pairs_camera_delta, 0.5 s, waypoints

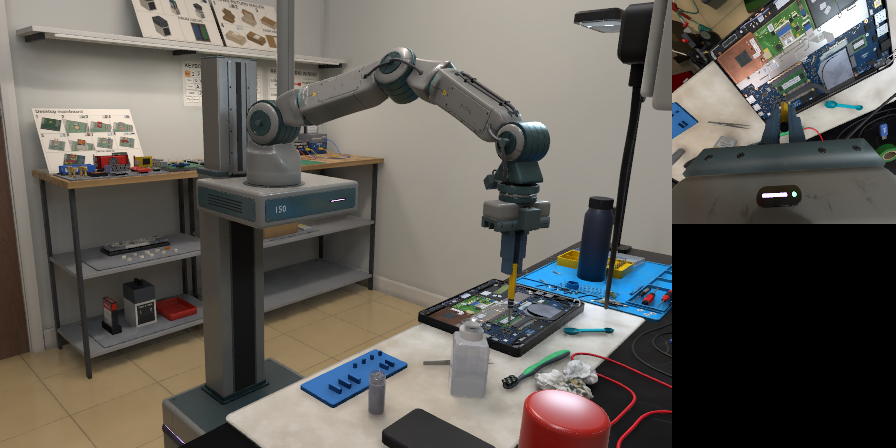R 319 77 931, -1 98 21, 94 -6 33, 10. Base. Camera 409, 2 -97 -23

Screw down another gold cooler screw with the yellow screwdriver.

position x=+3 y=+2 z=+0 rotation rx=-0.4 ry=+60.9 rz=+13.3 grip=-10
